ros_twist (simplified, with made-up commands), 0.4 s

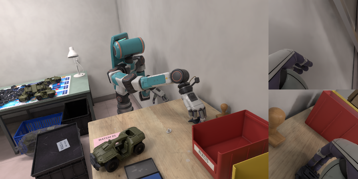R 776 -497 895, 6 5 -100, 73 -69 1, 41, tips 15 16 122, 23 73 123, 6 73 123, -8 29 70, -17 31 63. L 381 -18 659, 0 0 -100, -100 0 0, 93, tips 15 10 122, 21 -103 119, 4 -105 123, -13 -106 119, -28 -102 98. Camera 910 -1238 1403, -48 77 -41, 87 48 -12

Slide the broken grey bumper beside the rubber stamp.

right_twist: {linear: {x: 0.035, y: 0.175, z: 0.003}, angular: {x: 0.00, y: 0.00, z: 0.64}}
right_gripper: {position: 0.026}
right_thumb: {thumb_x: 0.000, thumb_y: 0.000, thumb_z: 0.000}
right_index: {index_x: 0.000, index_y: 0.000, index_z: 0.000}
right_middle: {middle_x: 0.000, middle_y: 0.000, middle_z: 0.000}
right_ring: {ring_x: 0.000, ring_y: 0.000, ring_z: 0.000}
right_little: {little_x: 0.000, little_y: 0.000, little_z: 0.000}
left_twist: {linear: {x: 0.001, y: 0.002, z: 0.001}, angular: {x: 0.00, y: 0.00, z: 0.00}}
left_gripper: {position: 0.093}
left_thumb: {thumb_x: 0.000, thumb_y: 0.000, thumb_z: 0.000}
left_index: {index_x: 0.000, index_y: 0.000, index_z: 0.000}
left_middle: {middle_x: 0.000, middle_y: 0.000, middle_z: 0.000}
left_ring: {ring_x: 0.000, ring_y: 0.000, ring_z: 0.000}
left_little: {little_x: 0.000, little_y: 0.000, little_z: 0.000}
